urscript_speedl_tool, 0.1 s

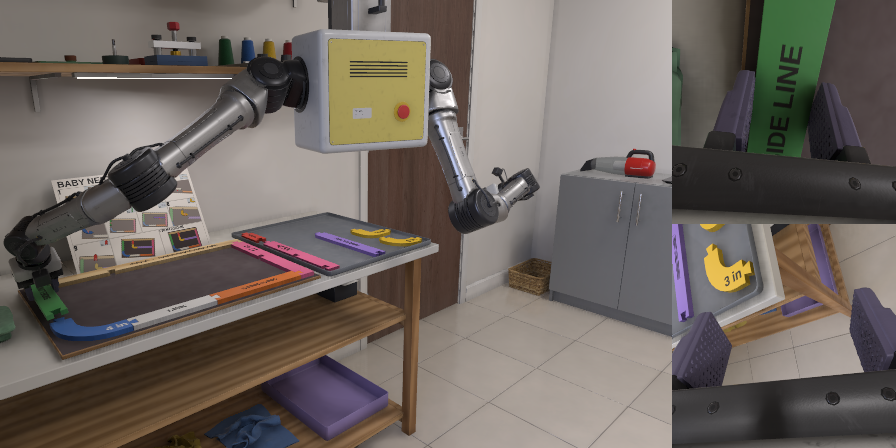R 461 384 1618, -66 56 50, 74 42 52, 94. L -717 454 1133, -24 86 45, 76 -12 64, 43. Base. Camera 513, 0 26 97, 100 1 0

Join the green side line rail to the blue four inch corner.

speedl(in_tool([0.000, 0.000, 0.000, 0.00, 0.00, 0.00]), a=5) # right
rq_move(0) # right
speedl(in_tool([-0.016, -0.003, 0.022, -0.01, 0.07, 0.01]), a=5) # left
rq_move(164) # left
set_base([0.000, 0.000, 0.00])
